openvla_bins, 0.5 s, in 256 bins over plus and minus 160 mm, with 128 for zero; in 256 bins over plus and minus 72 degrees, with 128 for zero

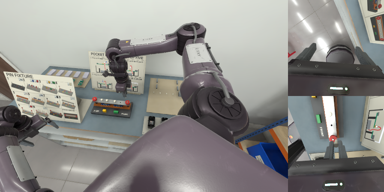R -116 -12 674, 0 62 79, 13 -78 61, 12. L -515 201 569, 0 62 79, 65 -60 47, 110. Base. Head -49 52. Camera 679, 0 -62 -79

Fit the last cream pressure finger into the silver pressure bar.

100 144 141 128 128 128 0 128 128 128 128 128 128 255 128 128 128 128 128
